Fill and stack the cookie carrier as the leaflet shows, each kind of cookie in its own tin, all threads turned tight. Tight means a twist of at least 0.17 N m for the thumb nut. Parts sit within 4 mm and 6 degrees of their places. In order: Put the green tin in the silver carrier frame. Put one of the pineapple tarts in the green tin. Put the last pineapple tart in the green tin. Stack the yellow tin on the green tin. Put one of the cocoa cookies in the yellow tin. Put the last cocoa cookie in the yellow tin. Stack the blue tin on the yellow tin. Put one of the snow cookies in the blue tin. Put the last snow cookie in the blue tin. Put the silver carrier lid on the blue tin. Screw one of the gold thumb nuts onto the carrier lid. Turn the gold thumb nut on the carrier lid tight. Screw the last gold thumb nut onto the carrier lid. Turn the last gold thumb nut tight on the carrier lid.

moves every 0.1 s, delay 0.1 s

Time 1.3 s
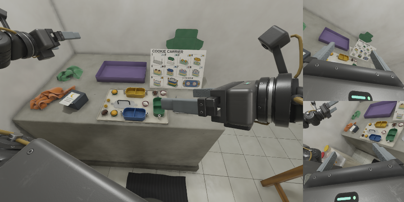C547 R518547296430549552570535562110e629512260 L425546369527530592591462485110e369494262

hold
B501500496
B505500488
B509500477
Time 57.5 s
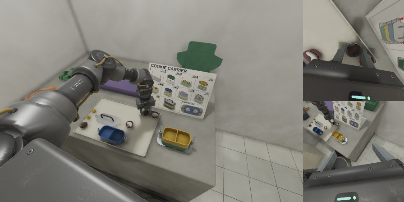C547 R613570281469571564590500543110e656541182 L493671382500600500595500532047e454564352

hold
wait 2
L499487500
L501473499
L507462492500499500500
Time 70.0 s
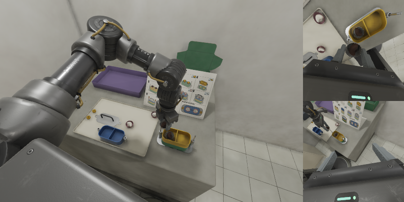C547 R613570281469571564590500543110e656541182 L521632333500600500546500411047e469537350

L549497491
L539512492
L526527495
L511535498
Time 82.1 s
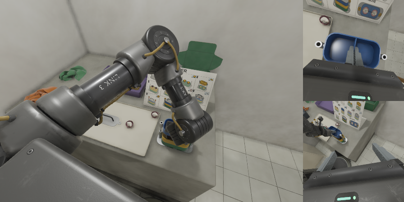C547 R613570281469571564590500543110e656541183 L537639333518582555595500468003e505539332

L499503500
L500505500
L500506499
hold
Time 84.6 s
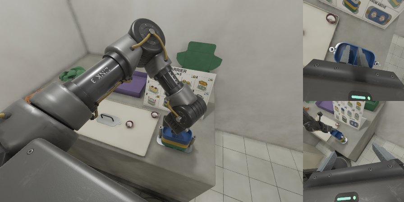C546 R613571281469571564590500543110e655541183 L531639342510588547599496485023e492536341

L469507545480473497500
L470505544481473497500
L471506543481473497500
L473511542481474497500e472513507
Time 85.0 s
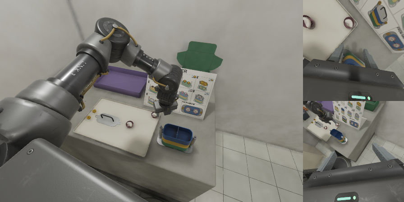C547 R613570281469571564590500543110e656541182 L518642360500597523596494526059e468539350

L478525533486480498500e487524504
L485539523491487499500e500533500
L494541510495494499500e505532499
L499534502
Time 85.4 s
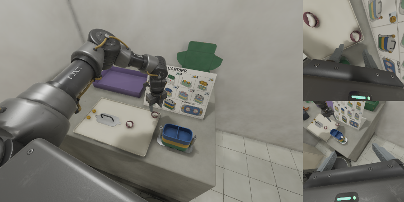C547 R613570281470571564590500543110e656541182 L509652374500600501584500554059e462549352

L500521498
hold
L500500500501500500500
hold
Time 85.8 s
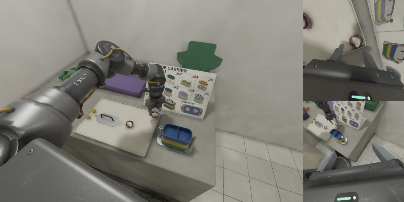C547 R613570281469571564590500543110e656541182 L508661375500600499583500555059e463556352

hold
L500504504
L499510508
L498516509
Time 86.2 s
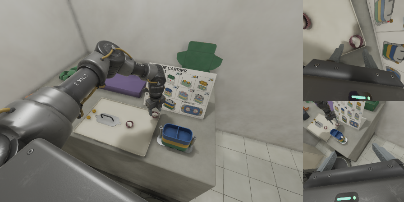C547 R613570281469571564590500543110e656541182 L508661375500600500583500555059e463556352

L498518507
L499519505
L500517501e503518497
L500510500e500513498
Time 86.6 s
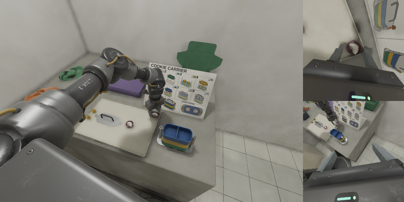C547 R613570281469571564590500543110e656541182 L508669378500600500583500555059e466562350

L499504500
hold
L499501500500500500497
hold
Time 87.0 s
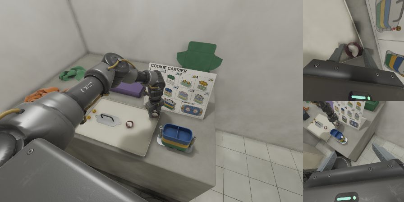C547 R613570281469571564590500543110e656541183 L508671379500600500583500555059e466566350

L499501500500500501496
hold
L499501499500500500497
hold
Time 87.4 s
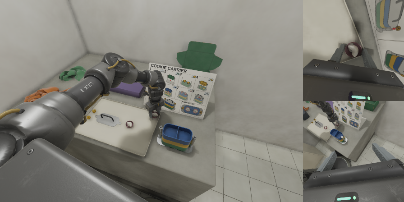C547 R613570281469571564590500543110e656541182 L508671379500600500583500555055e466566350

L499501500499500500497
hold
L499501500500500501497
hold
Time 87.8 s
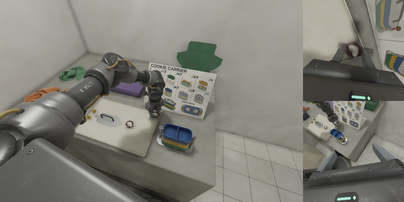C547 R613570281469571564590500543110e656541183 L508671379501600500583500555049e466566350

hold
hold
L500488499
L500473499
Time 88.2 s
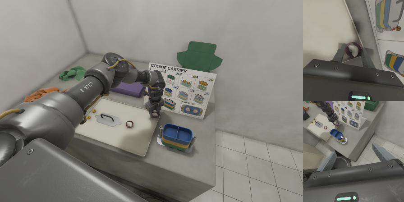C547 R613570281469571564590500543110e656541182 L508671378500600500583500555047e466565350

L501457500
L501450497
L505449488
L509455478499501500500
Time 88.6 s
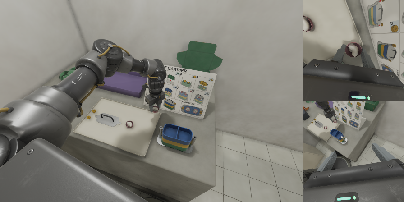C547 R613570281469571564590500543110e656541182 L508653377500600501583500555047e462555352

L515466466499503500500e498474500
L518477458499504500500e506481498
L521484453499504500500
L522487451500504500500
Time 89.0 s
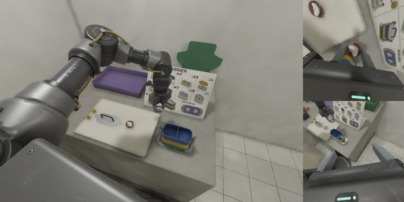C547 R613570281469571564590500543110e656541182 L515640363500600500586500552047e461544352

L522487450500504500500
L521489452499503500500
L520494455499503500500
L517502460499503501500
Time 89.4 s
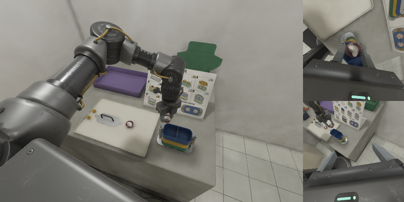C547 R613570281469571564590500543110e656541182 L524635343501600500588499547047e467541351

L510511476
L504517491500501500500
L500513499
hold
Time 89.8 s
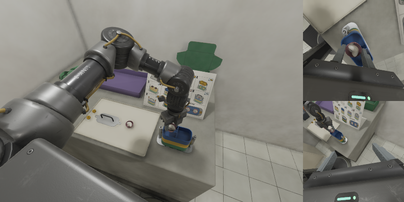C547 R613570281469571564590500543110e656541183 L527640334500600500589500545047e474544349

hold
hold
hold
L500507501
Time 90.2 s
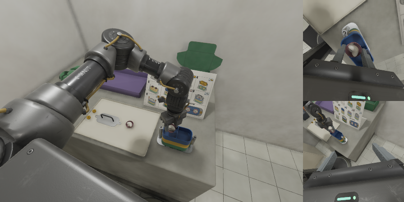C547 R613570281469571564590500543110e656541182 L527640334500600500589500545047e475545349

L499514501e502506500
L499518500
L500517500
L500517500
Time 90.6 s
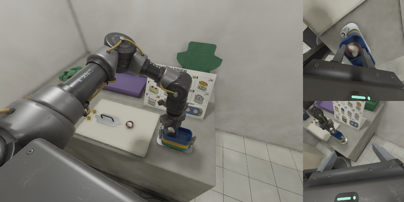C547 R613571281469571564590500543110e656541182 L527647334500600500589500545047e475548349

L500516500500500500504
L500510500
hold
hold
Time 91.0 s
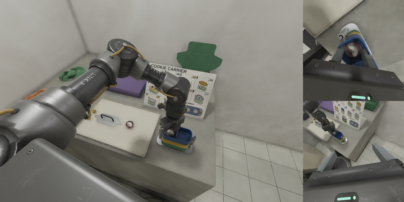C547 R613571281469571564590500543110e656541182 L527652334500600500589500545051e476553348

hold
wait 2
L500492500
L500483500
L500478500
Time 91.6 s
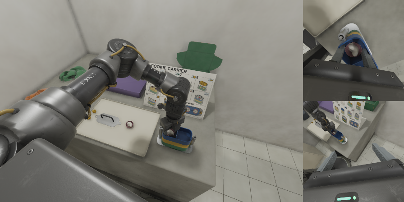C547 R613571281469571564590500543110e656541182 L527651334500600500589500545051e476552348

L500478500
L498476500
L494475503
L479486509499499500500
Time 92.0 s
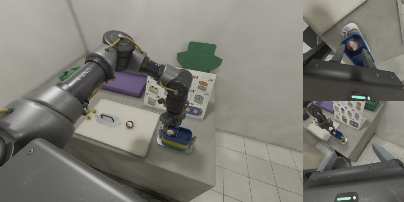C547 R613571281469571564590500543110e656541182 L527641335500600500589500545051e474546349

L464501515500498500507e464497509
L454511518e457503509
L453514519500499500500e456507507
L454515519499498500500e455509505
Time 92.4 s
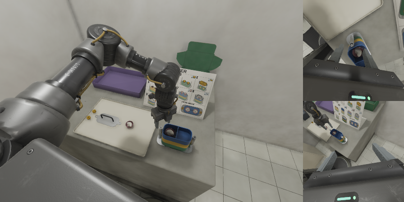C547 R613571281469571564590500543110e656541182 L514639340500600500588500547058e461543352

L454515518e455507503
L455514517500499500500
L454514519501498500500
L455514519500498500500
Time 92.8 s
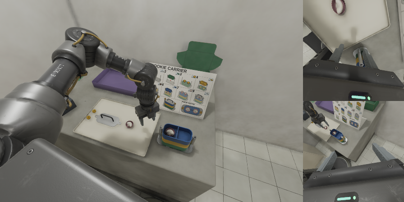C547 R613570281469571564590500543110e656541182 L495645347500600500587500549058e442546353

L455515519500498500500
L455517518
L460519516500499500500e469507493
L474523511
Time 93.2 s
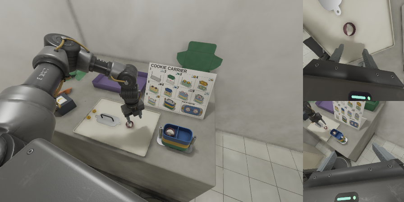C547 R613570281469571564590500543110e656541182 L476652355500600500586500551058e425550351

L489525504
L497518500
hold
L501500500
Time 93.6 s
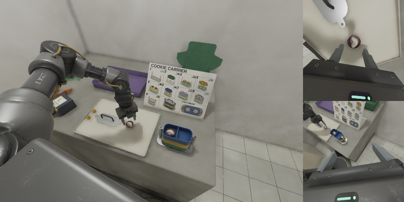C547 R613571281469571564590500543110e656541182 L469661358500600499586500551058e421555350

hold
hold
L498511503
L496522506500499500500
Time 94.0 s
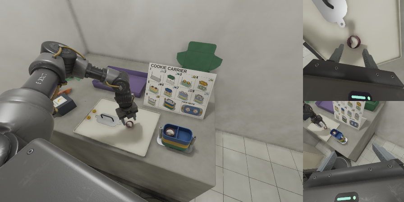C547 R613571281469571564590500543110e656541182 L469661358500600500586500551058e421555350

L496526504
L498522502
L499513500
hold
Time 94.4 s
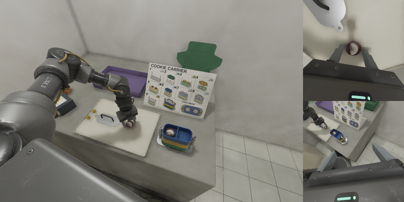C547 R613571281469571564590500543110e656541182 L468671359500600499585500552058e422561349

hold
L500500500501500500497
L500500500500500500496
L500500500
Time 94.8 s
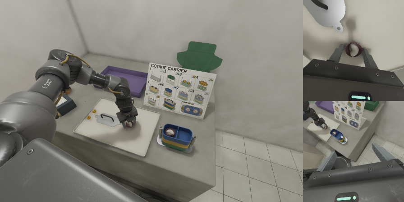C547 R613571281469571564590500543110e656541182 L468672360500600500585500552058e422562350

hold
L500500500500500500497
hold
L500500500500500500497
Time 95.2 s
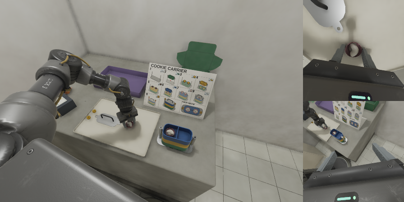C547 R613571281469571564590500543110e656541182 L468672360500600500585500552051e422562350

hold
L500500500500500500497
hold
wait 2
L500487500
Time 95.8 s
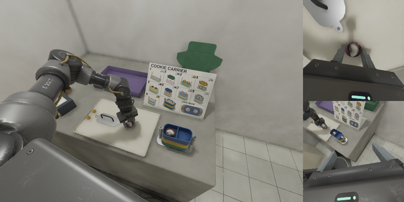C547 R613571281469571564590500543110e656541182 L468672360500600500585500552047e422562350

L500473500
L501459500
L502453498e493467500
L510451496500501500500
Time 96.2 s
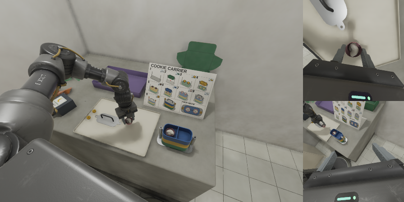C547 R613571281469571564590500543110e656541182 L468659359500600500585500552047e420556349

L520455492
L532466487
L541478484500501501500
L547485482
